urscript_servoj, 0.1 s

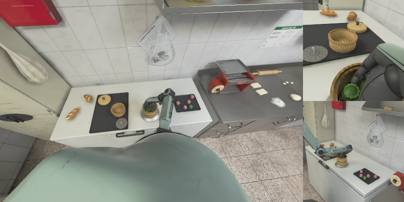R joints -13 22 73 45 -102 -53, 490 258 110, -46 6 -88, 12 99 0, 21, tips 19 28 148, 20 84 150, 8 53 82, -13 49 74. Torso joints 809. Base. Head 26 56. Camera 94 31 927, 50 25 -83, 44 -90 0
servoj([-0.2289, 0.3883, 1.2719, 0.7861, -1.7788, -0.9332])
rq_move(209)
set_thumb([0.019, 0.028, 0.148])
set_index([0.020, 0.084, 0.150])
set_middle([0.008, 0.053, 0.082])
set_ring([-0.013, 0.049, 0.074])
set_torso([0.809])
set_base([0.000, 0.000, 0.0000])
set_head([0.4543, 0.9748])

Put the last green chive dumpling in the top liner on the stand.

servoj([-0.2289, 0.3884, 1.2730, 0.7863, -1.7796, -0.9324])
rq_move(206)
set_thumb([0.020, 0.028, 0.148])
set_middle([0.008, 0.053, 0.085])
set_ring([-0.013, 0.048, 0.078])
set_base([0.000, 0.000, -0.0001])
